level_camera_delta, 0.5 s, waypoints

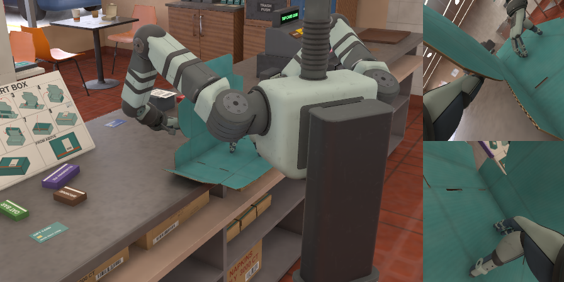R 106 699 1543, 0 100 -1, -94 1 35, 81, tips 13 -10 103, 18 89 104, 4 90 105, -11 90 102. L -124 646 1519, 13 96 24, -49 28 -83, 25, tips 50 -85 64, 22 -117 86, 3 -129 85, -15 -122 82. Base. Camera 1654, -1 39 92, 100 2 0

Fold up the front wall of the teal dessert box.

R500507499498499497500t500500500i500500500m501503500r500500500 L433538555520490490499t497498499i500496495r500500500 B500500500
